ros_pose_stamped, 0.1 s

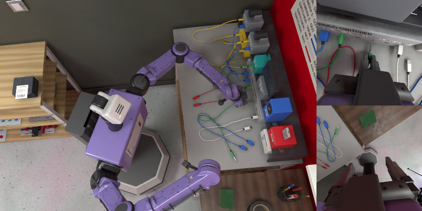R 491 -114 307, 0 0 -100, -1 -100 0, 94. L 616 395 36, 49 19 -85, 37 -93 1, 11. Base. Camera 423 -271 1528, -17 32 -93, 95 30 -7
right_pose: {position: {x: 0.4905, y: -0.1137, z: 0.3071}, orientation: {x: 1.000, y: -0.004, z: 0.001, w: 0.000}}
right_gripper: {position: 0.0940}
left_pose: {position: {x: 0.6157, y: 0.3953, z: 0.0361}, orientation: {x: -0.945, y: -0.184, z: -0.267, w: 0.049}}
left_gripper: {position: 0.0110}
base: {forward: 0.0000, left: 0.0000, turn_left: 0.000}

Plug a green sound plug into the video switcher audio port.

right_pose: {position: {x: 0.4904, y: -0.1138, z: 0.3072}, orientation: {x: 1.000, y: -0.004, z: 0.001, w: 0.000}}
left_pose: {position: {x: 0.6173, y: 0.3950, z: 0.0369}, orientation: {x: -0.944, y: -0.187, z: -0.265, w: 0.054}}
left_gripper: {position: 0.0020}
base: {forward: 0.0001, left: 0.0000, turn_left: 0.000}
